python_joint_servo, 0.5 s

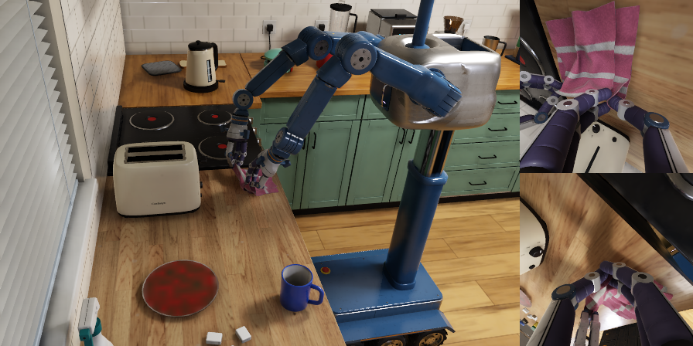R joints 108 -17 55 32 -40 132, 696 7 55, 17 32 -93, -70 -62 -34, 0, tips 0 -6 146, 12 -1 146, -12 7 148. L joints 121 -2 94 88 -22 -163, 650 126 59, 40 -38 -84, -5 90 -43, 0, tips 0 12 144, 12 -1 145, -12 -1 146. Torso joints 840. Camera 908 1398 931, -18 -82 -54, -98 19 5
right.servo_j([1.884, -0.303, 0.960, 0.550, -0.699, 2.305])
right.gripper.move(0.000)
right.move_thumb(0.000, -0.006, 0.146)
right.move_index(0.012, -0.001, 0.146)
right.move_middle(-0.012, 0.007, 0.148)
left.servo_j([2.119, -0.034, 1.634, 1.541, -0.388, -2.839])
left.gripper.move(0.000)
left.move_thumb(0.000, 0.012, 0.144)
left.move_index(0.012, -0.001, 0.145)
left.move_middle(-0.012, -0.001, 0.146)
torso.move(0.840)

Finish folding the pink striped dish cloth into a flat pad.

right.servo_j([1.803, -0.307, 0.886, 0.535, -0.598, 2.336])
right.move_thumb(0.000, 0.008, 0.138)
right.move_index(0.012, -0.010, 0.141)
right.move_middle(-0.012, -0.007, 0.142)
left.servo_j([1.993, 0.038, 1.494, 1.529, -0.466, -2.917])
left.move_thumb(0.000, 0.010, 0.143)
left.move_index(0.012, 0.000, 0.145)
left.move_middle(-0.012, 0.001, 0.145)
